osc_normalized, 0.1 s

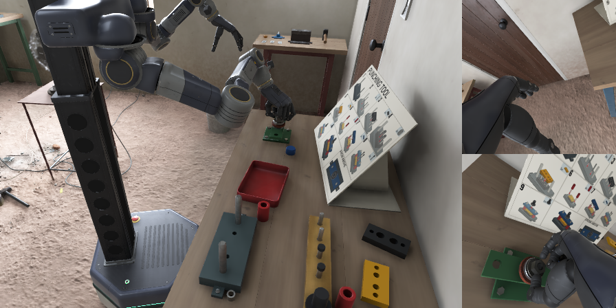R 564 -41 888, 1 0 -100, 77 -64 0, 17, tips 17 25 106, 17 69 108, 6 44 74, -10 40 66, -22 39 59. L 425 337 1052, 0 0 -100, -100 0 0, 96, tips 15 12 123, 21 -106 124, 4 -106 125, -13 -107 122, -28 -104 102. Base. Camera 227 -1031 1425, 13 82 -55, 99 -15 0

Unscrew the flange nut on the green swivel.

[0.003, -0.002, -0.004, -0.005, 0.001, -0.038, 0.80, 0.000, 0.000, 0.000, 0.000, 0.000, 0.000, 0.000, 0.000, 0.000, 0.000, 0.000, 0.000, 0.000, 0.000, 0.000, 0.000, 0.000, 0.000, 0.000, 0.000, 0.000, -1.00, 0.000, 0.000, 0.000, 0.000, 0.000, 0.000, 0.000, 0.000, 0.000, 0.000, 0.000, 0.000, 0.000, 0.000, 0.000, 0.000, 0.000, 0.000]
